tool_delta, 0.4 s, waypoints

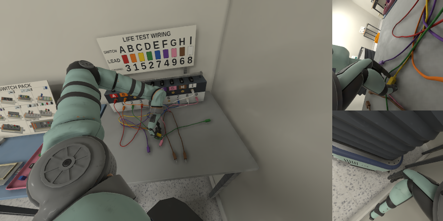R 219 964 -293, 19 88 -44, -23 47 85, 81, tips 13 -10 103, 18 89 104, 3 90 105. L -93 484 339, 25 96 -15, 52 0 85, 12, tips 13 -22 105, 13 -56 105, 6 -36 62. Base. Head 41 37. Camera 1347, -7 68 73, 99 10 0

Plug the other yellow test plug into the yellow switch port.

R500500500t500500500i500500500m500500500 L500500501500500500493t500495500i500504500m500500500 B500500500
